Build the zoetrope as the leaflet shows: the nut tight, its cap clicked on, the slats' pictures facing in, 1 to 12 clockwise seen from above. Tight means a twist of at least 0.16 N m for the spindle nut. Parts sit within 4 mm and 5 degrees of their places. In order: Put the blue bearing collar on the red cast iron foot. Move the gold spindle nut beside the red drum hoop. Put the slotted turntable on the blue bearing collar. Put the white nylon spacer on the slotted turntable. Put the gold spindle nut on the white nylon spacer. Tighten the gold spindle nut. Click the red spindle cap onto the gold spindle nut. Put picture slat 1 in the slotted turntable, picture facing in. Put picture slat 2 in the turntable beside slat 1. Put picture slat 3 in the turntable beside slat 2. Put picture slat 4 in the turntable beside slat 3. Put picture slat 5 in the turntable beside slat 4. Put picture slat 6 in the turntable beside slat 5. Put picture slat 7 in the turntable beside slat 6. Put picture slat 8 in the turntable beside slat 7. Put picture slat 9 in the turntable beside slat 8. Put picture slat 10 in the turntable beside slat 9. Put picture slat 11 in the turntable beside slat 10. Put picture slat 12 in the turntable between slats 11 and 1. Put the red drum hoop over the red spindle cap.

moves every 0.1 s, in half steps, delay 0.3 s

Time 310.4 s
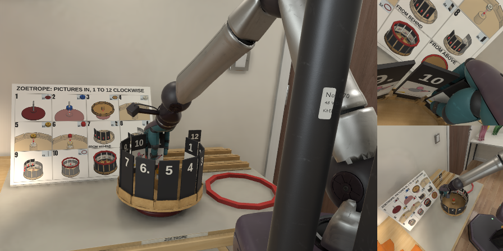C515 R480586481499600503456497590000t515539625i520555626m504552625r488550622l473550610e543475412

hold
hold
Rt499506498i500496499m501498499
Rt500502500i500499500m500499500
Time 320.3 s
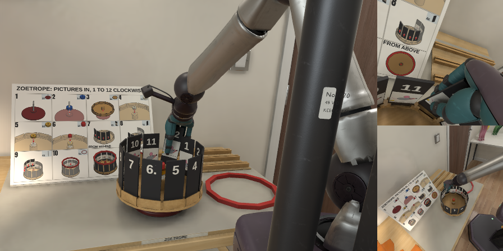C515 R491579483484599501499499600000t515538625i521554626m504553624r487549622l472550609e545470404

R510504496500506500500
R510502496501506499500
R506504494503506494500
R502506496502504490500
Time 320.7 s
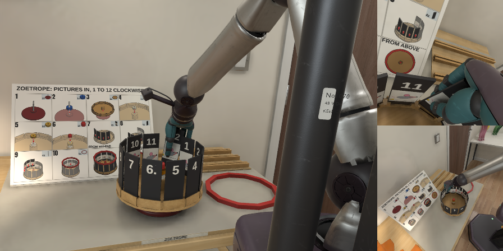C515 R492581483485599501501499600000t515538625i521554626m504553624r487549622l472550609e544471404

R499508496502502487500
R494510497500500486500
R497510497502500487500
R494512497502500487500
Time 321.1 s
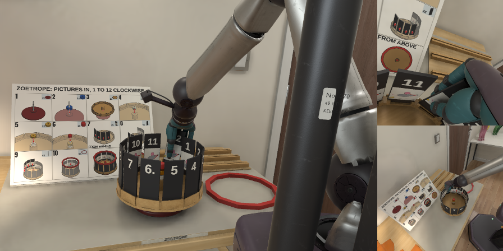C515 R493582483487599502504498600000t515538625i521554626m504553624r487549622l472550609e542471403

R496512498502500490500
R496512498500500489500
R499510499
hold
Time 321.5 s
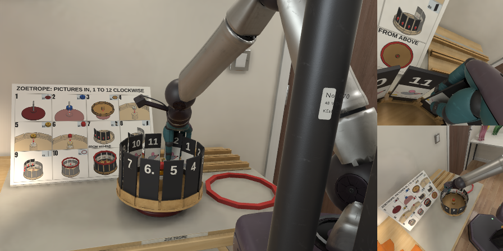C515 R492584483496600503504497600000t515538625i521554626m504553624r487549622l472550609e538473404

hold
hold
Rt499505498i500496498
Rt500501500i500499500r500499500
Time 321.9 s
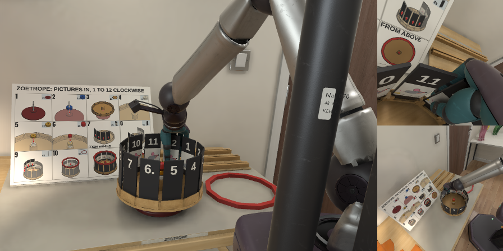C515 R492586483500600503503497600000t515538625i521554626m504553624r487549622l472550609e537474405

Rt500499500i500502500m500502500r500502500l500502500
Rt500497500i500504500m500504500r500504500l500504500
Rt500494499i500508499m500507500r499509500l500507500
Rt500492499i500510499m500507501r501510500l500514500
Rt500495500i500506500m500506501r501508499l500511500
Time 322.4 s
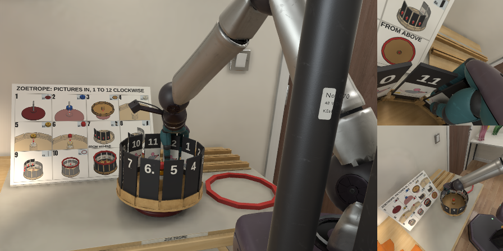C515 R492586483500600503503497600002t515537625i522555627m504553624r487550622l472550609e537474405

Rt500498500r501506500
Rt500501500i500499500
Rl500501500
Rr500501500
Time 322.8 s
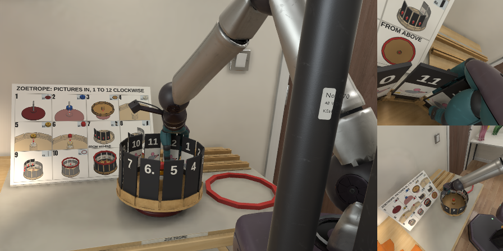C515 R492586483500600503503497600017t515530624i522564626m504561625r488560622l472563609e537474405

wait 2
R501476499
R501450499
R501418499
R503402497
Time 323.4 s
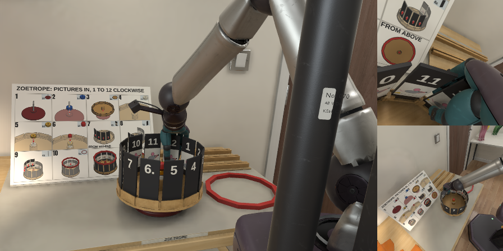C515 R492586483500600503503497600017t515531624i521563626m504563625r488564622l472565609e537474405

R503404497
R503416497
R503446497
hold
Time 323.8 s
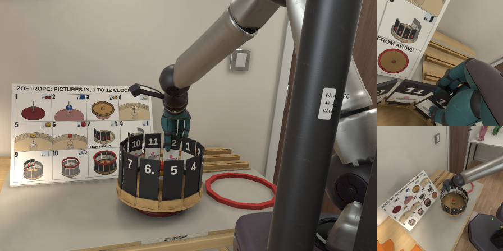C515 R492573483500600503504497600017t515531624i521563626m504563625r488564622l472565609e542471402

hold
R501496499
hold
hold
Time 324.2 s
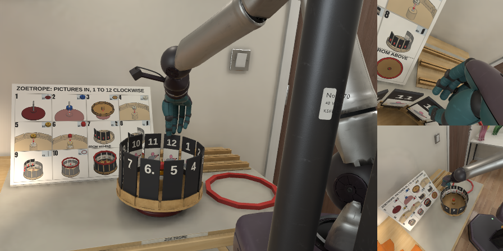C515 R492565483500600503503497600017t515531624i521563626m504563625r488564622l472565609e547468399

Rt500499500i500502500m500501500
Rt500490502i500513502m500507501r500495497l501499500
Rt500475502i501525502m500521503r501482484l504488494
Rt500464499i502535499m501534501r502477465l507476479
Rt501467497i502527498m502535499r502483452l506475460
Ri501518497r501495463l503487459
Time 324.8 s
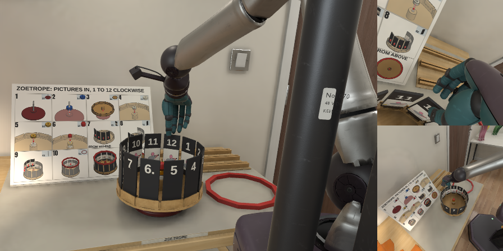C515 R492565483500600503503497600028t515526625i522571627m504567626r488560620l473565609e547468399

Rm501511498
Ri500503499l500501492
Rr500500498l500500498
R501486499t500511502i500488501m500488500l500501498
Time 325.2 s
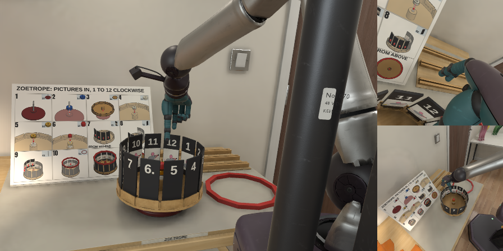C515 R492565483500600503503497600096t515489623i524604625m506604626r490540570l479538566e547468399

R501466499t500511501
R511450503500492500500t499514501i500488500m500489500
R528446509500478500500t499510500i500491500m500489500
R545460515500466500500t500511500i500490500m500488500
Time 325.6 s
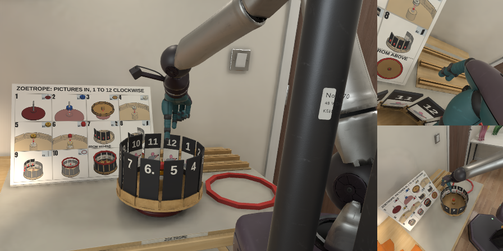C515 R492564483500600503503497600090t516493624i523597626m506600626r490540566l479539561e547468399

R555482520500456500500t500511500i500490500m500488500
R557504522501452501500t500510500i500491500m500488500
R557516522501450501500t500510500i500489500m500488500
R559520524501450501500t500509500i500488500m500488500
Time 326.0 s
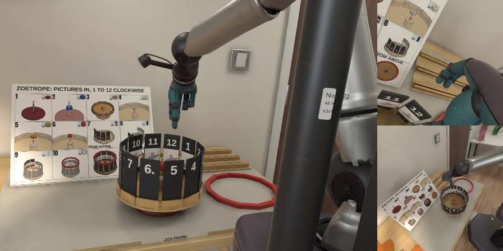C515 R497556485500600503488497599058t515509625i523583626m506583626r490540566l479539560e556465397

R560522523500450500500t500509500i500493500m500494500
R559522524500450500500t500500499i500497499m500498499
R559522524501450501500t501505499i500496499m500496499r500500498l500500498
R559520524501450501500t500501500i500498500m500498500r500500499l500500499
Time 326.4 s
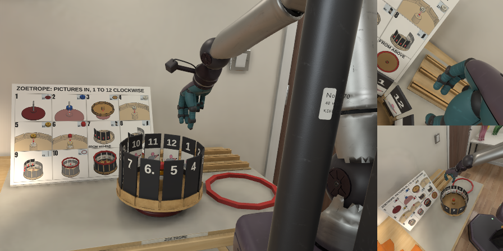C515 R505559488499600503463497593036t515520625i523571626m506571626r490540566l479539560e562464399

R559518524501450501500t500507499i500497499m500497499r500500499l500500499e619540563
R560520523501450501500t500506499i500497499m500498499r500500497l501500497e623552565
R560522523501450501500t500501500i500501500m500501500r500500501l501500501e623562565
R557540522501454501500
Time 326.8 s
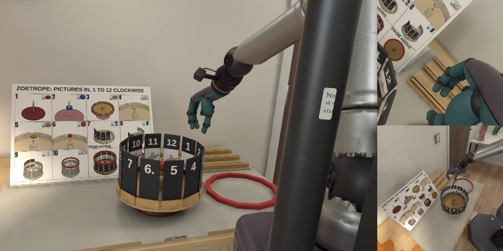C515 R514563493498600502439497579029t515524624i523567625m506567625r490540565l478539559e576467408

R550570521501458501500r500500502l500500502
R541600516501466501500r500500501
R525622509
R511620503501490501500
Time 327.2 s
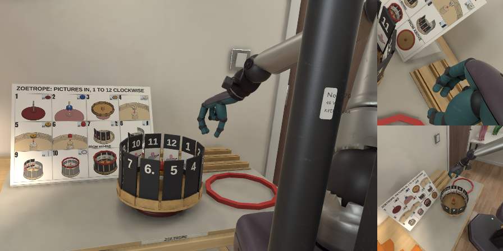C515 R524570497497600502418496557027t515526624i523568625m506568625r490540566l479539559e600479421

R503602497500496500500
R500572497
hold
hold
